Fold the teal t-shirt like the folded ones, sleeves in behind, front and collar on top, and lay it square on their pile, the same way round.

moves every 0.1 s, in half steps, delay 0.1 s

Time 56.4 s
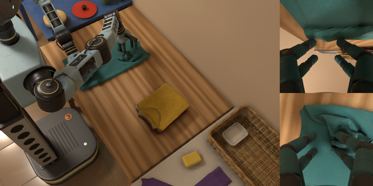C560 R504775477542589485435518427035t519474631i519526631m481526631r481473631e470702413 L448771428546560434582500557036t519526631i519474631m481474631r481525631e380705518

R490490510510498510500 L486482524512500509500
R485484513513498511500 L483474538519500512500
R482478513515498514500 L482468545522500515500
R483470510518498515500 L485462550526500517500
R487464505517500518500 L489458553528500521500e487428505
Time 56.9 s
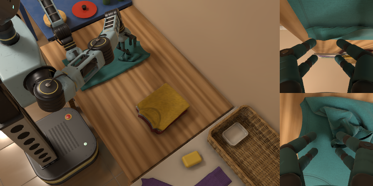C560 R502773480536593492434519427035t519474631i519526631m481526631r481474631e473700411 L445768434542568440582500558036t519526631i519474631m481474631r481526631e379696520

R492456498514502517500 L490454554531500521500e483438503
R494452490510504517500 L489450557532502523500e485446497
R492446479507504517500 L491448561535502524500
R491440468507506517500e543460459 L495446563535502524500e496460493
R488434456506506518500 L500446560535502524500e507442489
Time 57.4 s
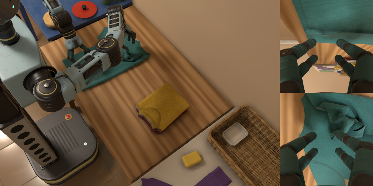C560 R500765480526597500431518430036t519474631i519526631m481526631r481474631e481694405 L443759446532584455582500558036t519526631i519474631m481474631r481526631e376683520

R488432447506506518500 L504446560535502524500e517442486
R487430438505506516500 L508448558535500524500
R491428432504506514500 L512450553532500523500
R493430428504506514500 L515452549531500521500
R492432426502506515500 L516456544528500521500
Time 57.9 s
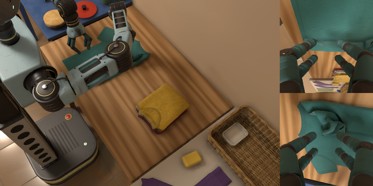C560 R497751471516599504427514433036t519474631i519526631m481526631r481474631e492685393 L443749459517596476582500557036t519526631i519474631m481474631r481526631e377673518

R496438429501504513500 L518460538526500517500
R497446435500504512500 L518466531522500515500
R499462454 L514476520
R498480473
hold
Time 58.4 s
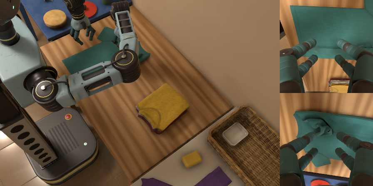C560 R497740458508600506424510436036t519474631i519526631m481526631r481474631e498680378 L446742467506599492582500557036t519526631i519474631m481474631r481526631e383666515

L498498501
hold
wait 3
L497498499
hold
hold
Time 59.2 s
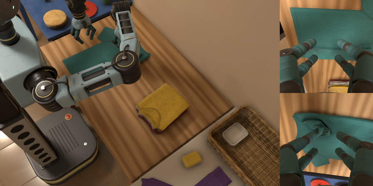C560 R497739456507600505424508436036t519474631i519526631m481526631r481474631e498679377 L446741467505600493582500557036t519526631i519474631m481474631r481526631e384666514

hold
R503504498t500494500i500506500m500506500r500494500 L505500504500508500500t500505500i500495500m500495500r500505500
R510510497501502502500t500482500i500518500m500518500r500482500 L510500510501514497500
R516514495t500471500i500528500m500528500r500471500 L518500515500522496500
R519518493499502503500t500474500i500530500m500530500r500470500 L522500518499526494500
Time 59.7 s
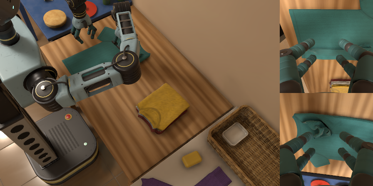C560 R497740456507600505423508436058t519462632i519536632m481537631r481464632e498680377 L447741469505600493584500554044t519530631i519470631m481471631r481529631e384666514

R521520492499502503500t500481499r500479499 L525502520499528494500
R521522492499502503500 L528502521500530493500r500501500
R523524491500504504500 L531502521499534491500
R523526491t500499500 L534504522499536491500
R525528490500504504500 L535504524499538491500
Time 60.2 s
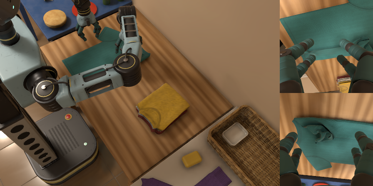C560 R502744455504600504422506437107t519438631i519562631m481562631r481439631e499682377 L453742473508599490594496535046t519531631i519469631m481470631r481531631e384669515

R524530493 L536506523499540491500
R524532493500504504500 L538506522498542489500
R522532494 L540508521498542489500
R520534495500504504500 L540508521498544489500
R519534496 L542510520500544488500e521514497
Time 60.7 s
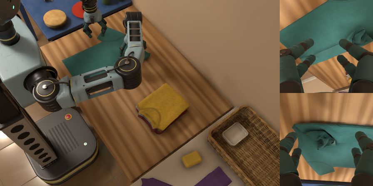C560 R507751454501600504421504439108t519438631i519562631m481562631r481438631e499686376 L461743478511599486599490507046t519531631i519469631m481470631r481531631e386673516

R518536499500504504500 L543510519500546488500
R514536501499504503500 L543512519500546488500
R512538500499504503500 L542512517498546489500
R508538502499502503500 L541514515498544489500
R506538503 L544518512500544488500
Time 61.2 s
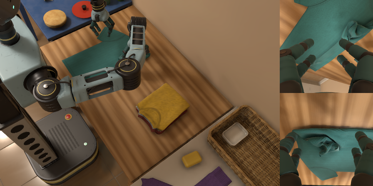C560 R510758455499600503419501441108t519438631i519562631m481562631r481438631e499690378 L470746482512598482595483475046t519531631i519469631m481470631r481531631e391676515

R505538504 L546522508502544487500
R505538504500502500500 L548530503505542488500
R505538501 L550536499505542488500
R504536502 L552542493506540490500
R504536502 L551546492506538490500
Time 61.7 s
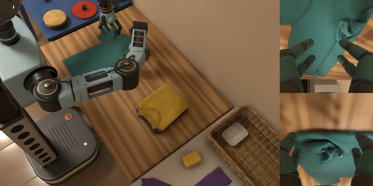C560 R512766456498600503419500442108t519438631i519562631m481562631r481438631e498694380 L480751483513597479582478448046t519531631i519469631m481470631r481531631e398681513

R503532501 L550548487506536490500
R503532501502502499500 L549548485506534490500
R501530502 L547546485506532490500
R501528502 L543542487504528491500
R500526500 L539540487505526493500
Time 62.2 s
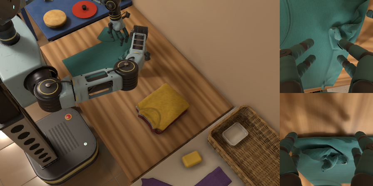C560 R513773456498600504418500443108t519438631i519562631m481562631r481438631e497698382 L490761481514597479565475428046t519531631i519469631m481470631r481531631e408689507

R500522500 L532534488503522494500
R499514498 L522524490
R499506498 L510512494502508496500
hold
hold
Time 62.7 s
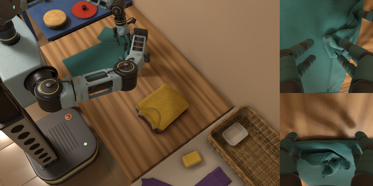C560 R513777457498600504418500443108t519438631i519562631m481562631r481438631e496700383 L496767480514597479555475421046t519531631i519469631m481470631r481531631e414694502

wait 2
R497500499
R497502499
R497504499
R499506498
hold
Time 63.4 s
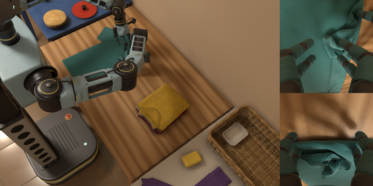C560 R513777457498600504418500443108t519438631i519562631m481562631r481438631e496700383 L496767480514597479555475420046t519531631i519469631m481470631r481531631e414693502

R497504499
R497504499
R497504499
R497504499
R497504499
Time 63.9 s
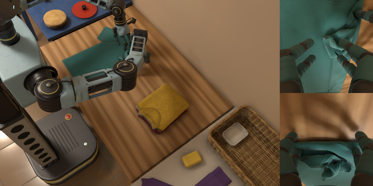C560 R513779457498600504418500443108t519438631i519562631m481562631r481438631e496701383 L496767480514597479555475420046t519531631i519469631m481470631r481531631e414693502

R497504499
R499504498
hold
R499502498
hold
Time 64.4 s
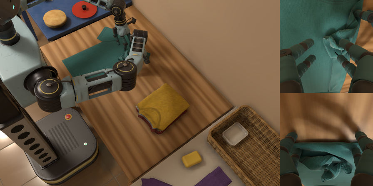C560 R513780457498600504418500443108t519438631i519562631m481562631r481438631e496701383 L496767480514597479555475420046t519531631i519469631m481470631r481531631e414693502

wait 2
L508504502
R497502499 L516512504
Rm500499500 L525522507497500499500
L526528506
L524532505
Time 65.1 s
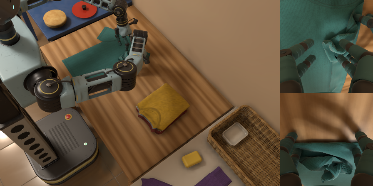C560 R513780457498600504418500443108t519438631i519562631m481562631r481438631e496702384 L498769480514597478555474421046t519531631i519469631m481470631r481531631e416695500

R499502498 L520536502
L513536499502498499500
L508534498
R497502499 L503524498
hold
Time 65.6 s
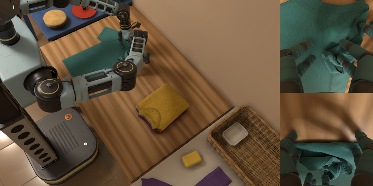C560 R513780457498600504418500443108t519438631i519562631m481563631r481438631e496702384 L502776481514597478555474421046t519531631i519469631m481470631r481531631e420701494

hold
hold
R497504499
hold
hold
R499502498m500498501
L498498501
hold
R497504499
L497498499
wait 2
R497502499m500497501r500499501 Lt500495500i500505500m500505500r500495500
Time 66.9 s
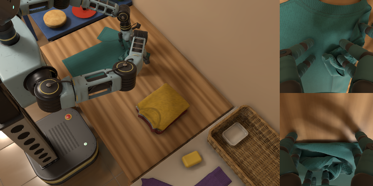C560 R513780457498600504418500443108t519438631i519562631m481563631r481438631e496702384 L502777481515597479556474421046t519531631i519469631m481470631r481531631e421702493

hold
Lt500495500i500505500r500495500
R499504498 Lt500495500i500505500m500504500r500495500
Rr500501500 Lt500495500i500505500m500504500r500495500
Lt500495500i500505500m500504500r500495500
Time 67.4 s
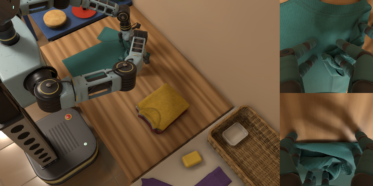C560 R513780457498600504418501443108t519438631i519562631m481562631r481437632e496702384 L502777481515597479556474421032t519524631i519475631m481475631r481524631e421702493

Rr500501499 Lt500495500i500505500m500504500r500495500
Lt500495500i500505500m500504500r500495500
Lt500495500i500505500m500504500r500495500
L497498499t500495500i500505500m500504500r500495500
Lt500495500i500505500m500504500r500495500
